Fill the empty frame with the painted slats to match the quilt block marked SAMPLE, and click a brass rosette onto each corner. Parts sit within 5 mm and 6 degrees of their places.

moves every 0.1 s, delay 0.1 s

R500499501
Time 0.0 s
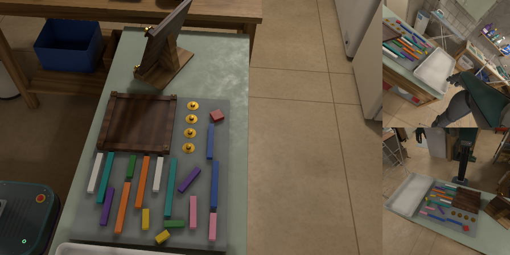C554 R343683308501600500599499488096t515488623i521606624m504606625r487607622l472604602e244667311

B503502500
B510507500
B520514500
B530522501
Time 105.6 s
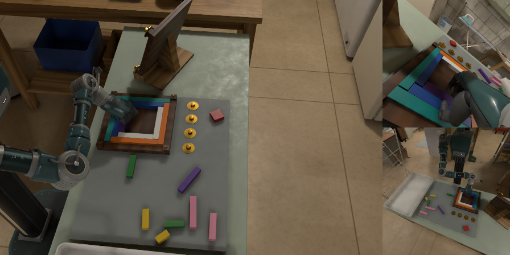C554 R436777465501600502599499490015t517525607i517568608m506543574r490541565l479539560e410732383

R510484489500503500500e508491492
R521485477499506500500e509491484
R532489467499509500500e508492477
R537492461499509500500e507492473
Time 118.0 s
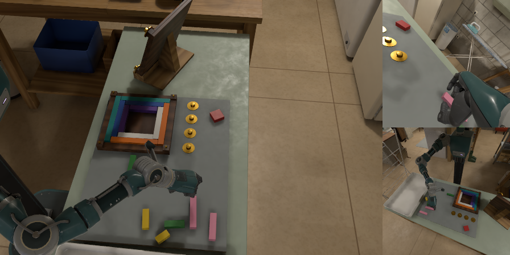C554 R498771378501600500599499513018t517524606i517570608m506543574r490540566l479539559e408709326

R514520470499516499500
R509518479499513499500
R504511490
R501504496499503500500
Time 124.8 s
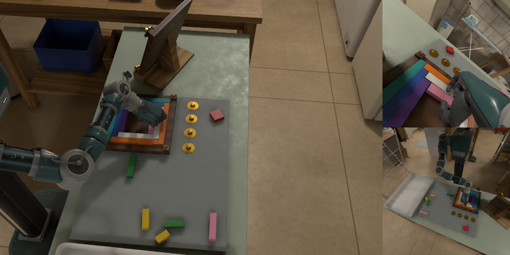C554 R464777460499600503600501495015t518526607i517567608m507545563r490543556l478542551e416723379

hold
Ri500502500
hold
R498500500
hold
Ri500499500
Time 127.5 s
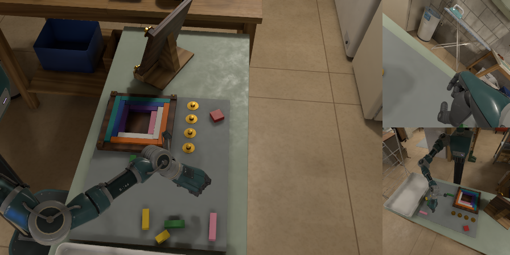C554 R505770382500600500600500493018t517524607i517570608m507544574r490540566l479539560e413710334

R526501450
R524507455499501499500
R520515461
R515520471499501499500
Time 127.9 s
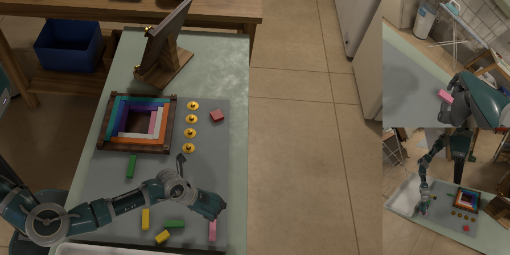C554 R515772363500600499600500492018t517524607i517570608m507544574r490540566l479539560e414709335

R510519479
R504511491
R500503497
hold
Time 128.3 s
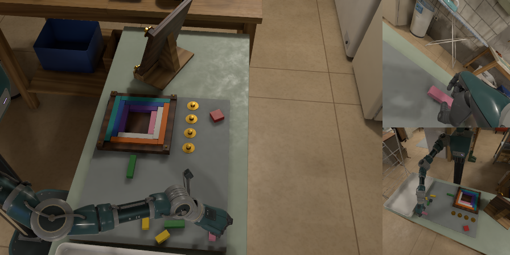C554 R517778357500600499600500492018t517524607i517570608m507544574r490540566l479539560e415710337

hold
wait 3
R499499502
hold
R499499502
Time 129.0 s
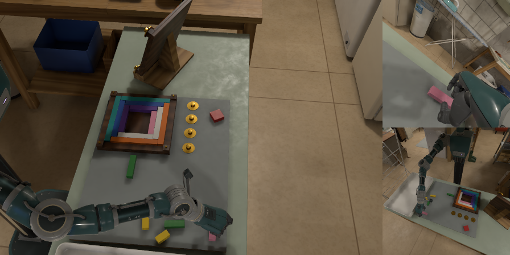C554 R517778357500600499600499491018t517524607i517570608m507544574r490540566l479539560e415710338

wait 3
R499504502t501505500i501495500
R499509503
R498508503i501495500
R498503501i500495500
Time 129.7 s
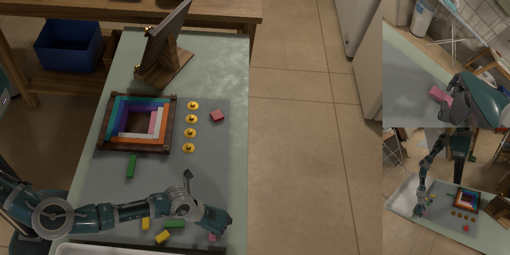C554 R518780358500600499600499491012t518528607i518566608m507544574r490540566l479539560e415712339

Rt500501500i500495500
Rt500502500i501495500
Ri500499500
Rt500502498i501497498m500500499l500500499
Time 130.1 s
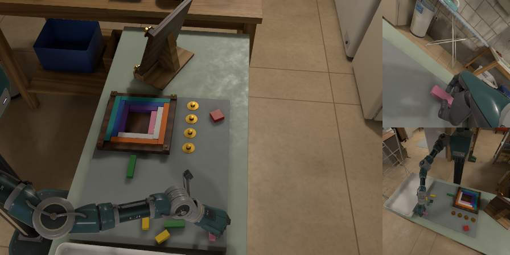C554 R517780358501600499600499491008t518529607i518562608m507544574r490540566l479539560e415712339

Rt500503498i501496498m500500497r500501498l500501498
Rt500504498i501494498r500500497l501500497
Rt500505498m500500497l501500497
Ri501493497m500500497r500500497l501500498
Rt500506497m500500497r500500497l500500498
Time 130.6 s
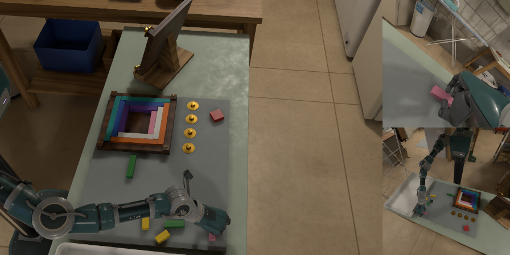C554 R517780358501600499600499491008t518530607i518562608m507544570r491540563l479539556e415712339

R499493501i501492496m500500497l500501498
R499481501t500507497i501491496m500500497r499500497l500501498e502489494
R495470506500497500500t500508496i501491495m500500497l500501498
R487468516500491500500
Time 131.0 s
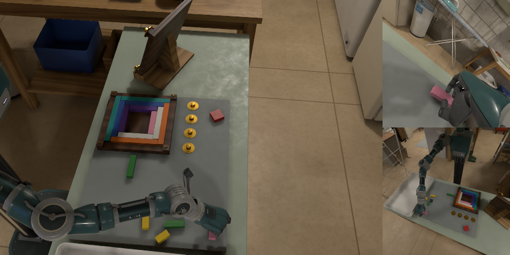C554 R517774358501600499600499493008t518530607i518562608m507544566r490540559l479540554e415708336

R478474528501486500500t501509495i502490495m500501498r500501498l500501498
R472481537501482500500
R468488543501480501500
R466495545501480501500t500509495m500501498r500501499l500501499
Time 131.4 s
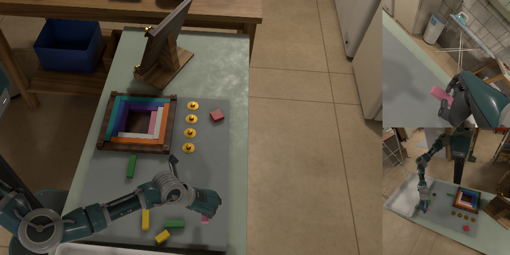C554 R507766371501600500599499515008t519530607i518561608m507545564r490541557l478541552e411707328

R466499545502480501500
R466500544502480502500e497502497
R467499544502480502500r500501499e499500499
R467499544501480501500
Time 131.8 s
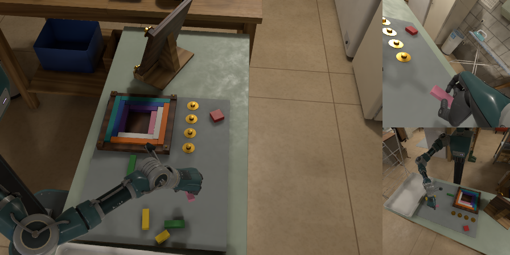C554 R494766389499600501591500542009t519530607i518562608m507546563r490542557l478542551e409708326

R467500545501479501500
R467499545501479501500
R467499544502480501500
R467499544502480502500
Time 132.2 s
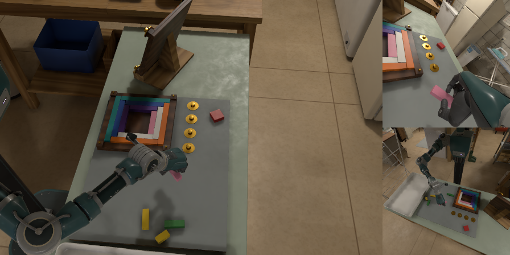C554 R482766407498600502575500566009t519530607i518562608m507546563r490542556l478542551e410709329

R467500544501480502500
R467500544501480502500e510501517
R467500544501480501500
R467499544501480501500
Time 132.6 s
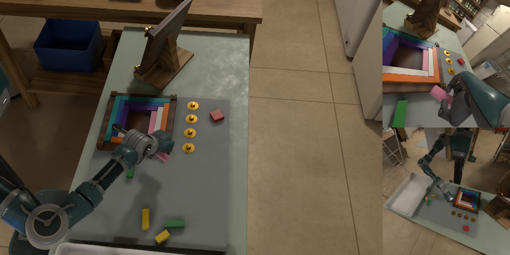C554 R469766424495600503554501584009t519530607i518562608m507546563r490542556l478542551e413710335

R467499544500480502500
R467500544500481502500
R470501542501481502500
R472505538501482501500
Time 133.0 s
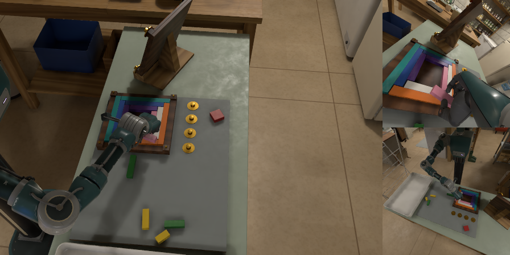C554 R455767444491600501526501597009t519530607i518562608m507546563r490542556l478542551e417713346

R477506531501484501500
R482507523500486501500
R490504514500490501500
R495502507
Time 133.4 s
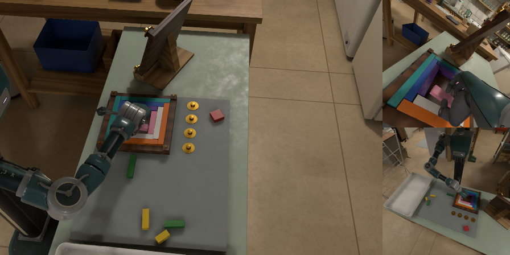C554 R449769452490600500510501600009t519530607i518562608m507546563r490542556l478542551e419715354

hold
R499500500500500500500
hold
hold
hold
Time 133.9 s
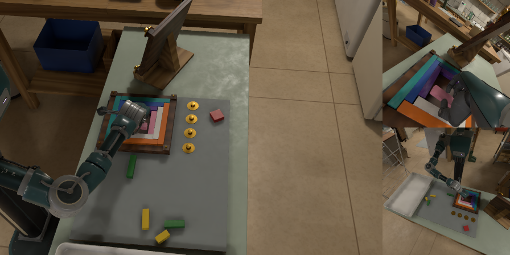C554 R449769452490599500509501600009t519530607i518562608m507546563r490542556l478542551e419715355

hold
hold
R499501500
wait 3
R500506501501497503500
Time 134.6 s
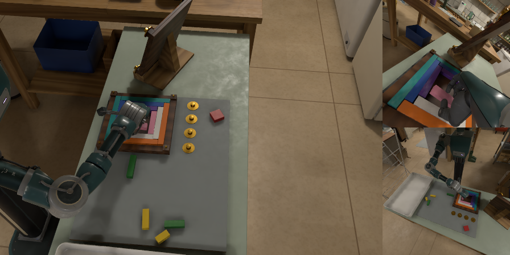C554 R449769452490600500509501600009t519530607i518562608m507546563r490542556l478542551e419715355

R500512500502494505500
R501511500501495505500
R501506501500498501500
R500507500499500494500
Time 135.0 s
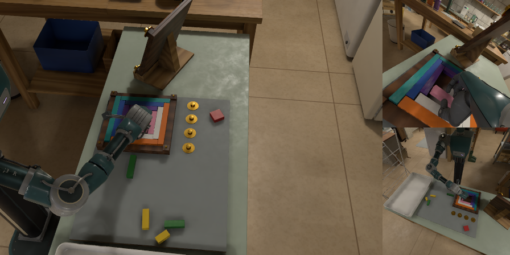C554 R449773452485599501503500600009t519530607i518562608m507546563r490542556l478542551e418718357

R497511498499500489500e499499492
R496509496
R497505495500500496500
hold
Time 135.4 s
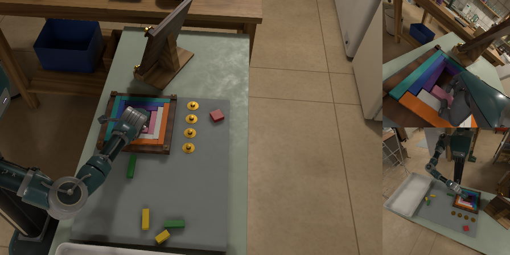C554 R449777450495600500503500600009t519530607i518562608m507546563r490542556l478542551e417718354

hold
hold
Rt499504498i501495498
Rt501500500i500499500
Rt500499500i500501500
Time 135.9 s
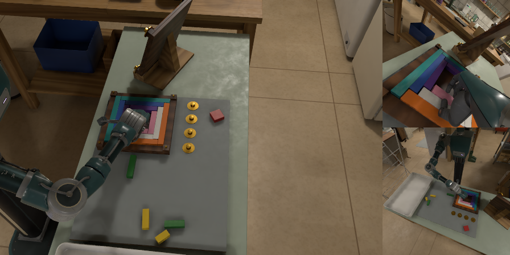C554 R449777450495600500503500600009t519530607i518562609m507546563r490542556l478542551e417718354

R499500501t500498500i500502500
Rt500497501i500503500
Rt499496500i499505500m500499504r500500503l501498502
Ri499504499m500499505
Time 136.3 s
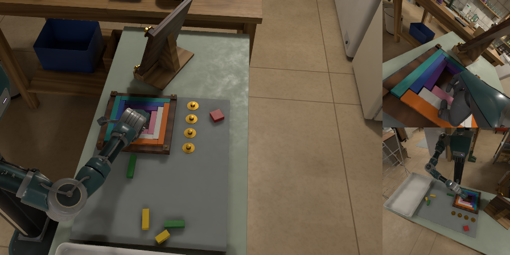C554 R449777450495600500503500600013t519527607i518565609m507545563r490542557l478542552e417718354

Rm500499504r500499502
Rr500499501l500500501
Rr500499501l500500501
R499500501
Rl500500501
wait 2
R499494501t499498500i500503500m500499503r500500502l500500502
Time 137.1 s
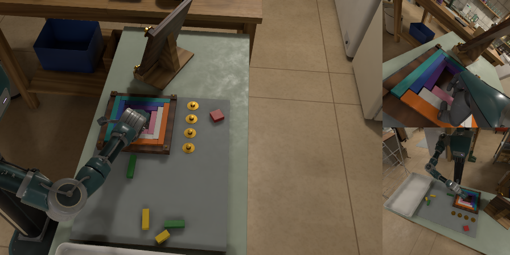C554 R449777450495600500503500600015t518525607i517567608m507544567r490541560l478540554e417718354

R499488501500501500500t499497500m500499505r500500503l501499503
R499487497500507500500t499499499i500502500m500500505r500500503
R499491491500513500500m500500504l501499503
R498494486500518499500r500500502l500500502
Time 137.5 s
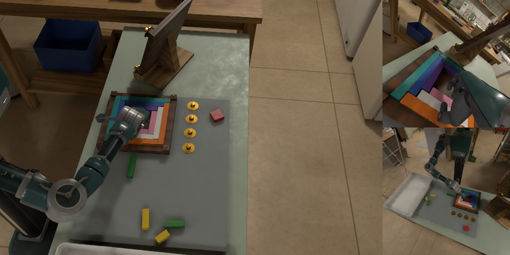C554 R449773448495600500512500599018t517524606i517570608m507544573r490541563l479539558e417716350

R498494485500520499500r500500502l500500502
R498495485500521499500
R499495485500520499500r500499501
R499496484499520500500r500499501
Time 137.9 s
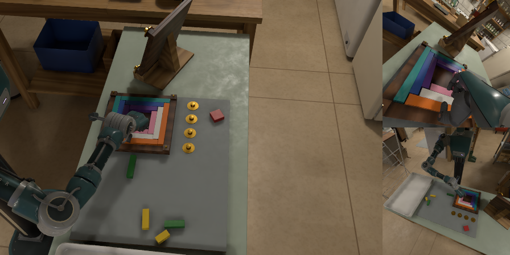C554 R448771442497600502539500592018t517524606i517570608m507543574r490541565l479539559e414716342

R499496484499521500500
R498498484500521499500
R499499485500521499500
R499500485499520499500
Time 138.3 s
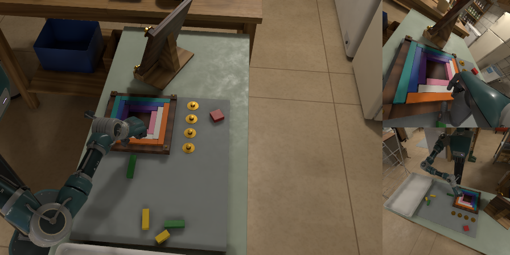C554 R448770435498600502564499577018t517524606i517570608m507543574r490540566l479539560e409720336

R499499485499521499500e491507493
R498500485499521499500
R499501484499521500500
R499502485499520500500
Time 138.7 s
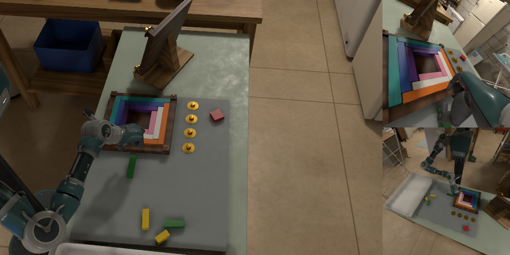C554 R448770428500600502583499556018t517524606i517570608m507543574r490540566l479539560e405724334

R499502485499520500500
R498504485499520499500
R499507484499521499500
R499509484499521500500
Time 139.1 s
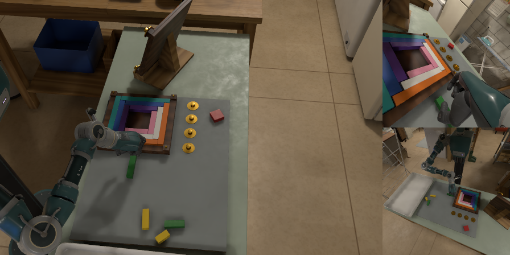C554 R448771421501600501595499530018t517524606i517570608m507543574r490540566l479539560e401728334

R499511485499520500500e493509503
R499512487499519500500e494509504
R499512489499518500500e495509505
R499510492499516500500
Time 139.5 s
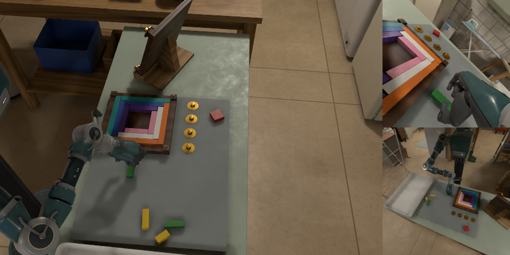C554 R448776415501600500600499503018t517524606i517570608m507543574r490540566l479539560e398732335

R499507494499512500500
R499504497499507500500
hold
hold
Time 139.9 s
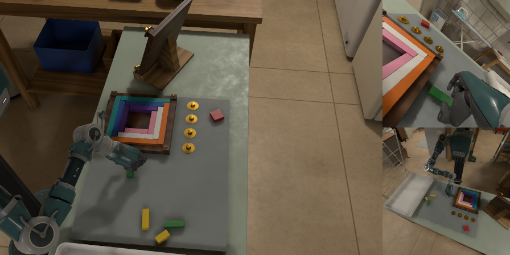C554 R447778413501600500600499491018t517524606i517570608m507543574r490540566l479539560e397734337

R499505502t500503500i500497500
R500510503t500505500i500495500
R499510503t501504500
Rt501503500i501495500
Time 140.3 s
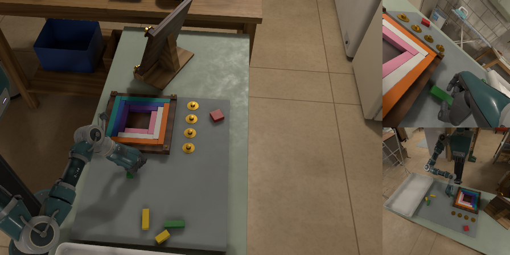C554 R448781414501600499600499491012t517528606i517566608m507543574r490540566l479539560e396735337

Ri501495500
Rt500502500i501495500
R500500501t500502500i501495500
Rt500500499i500498499
Rt500503498i500496497m500500499r500500499l500500499
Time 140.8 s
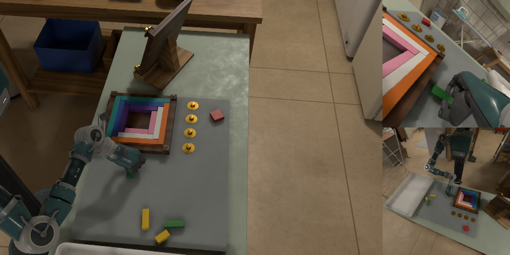C554 R448781414501600499600499491008t518529607i518561609m507543574r490540566l479539560e396736337

Rt500507497i501493496m500500497r500500497l501500497
Rt500508497i501492496
Rm500500497r500500497
Rm500500497r500500497l500500497
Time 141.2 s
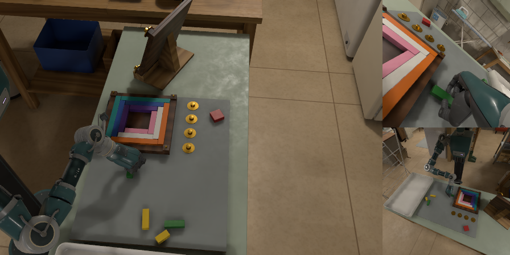C554 R448781414501600499600499491008t518530607i518562608m507543571r490540563l479539557e396736337

R499493501m500500497
R499481500m500500497r500500497
R499471507m500500497r500500497l500501498
R498470519501500500500e515494515
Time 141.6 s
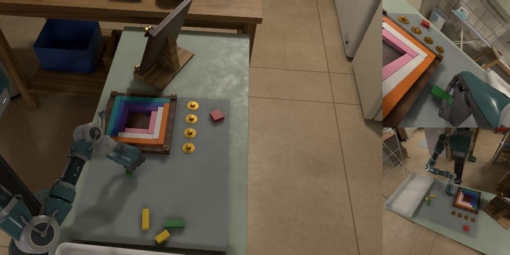C554 R447775414501600499600499491008t518530607i518562608m507543567r491540559l479540554e398734338

R497474535m500500497r500501498l500501498e519497528
R495482546502500500500e518501538
R494489552503500499500e514504544
R494495553503500499500m500501499r499501499l500501499e510505546
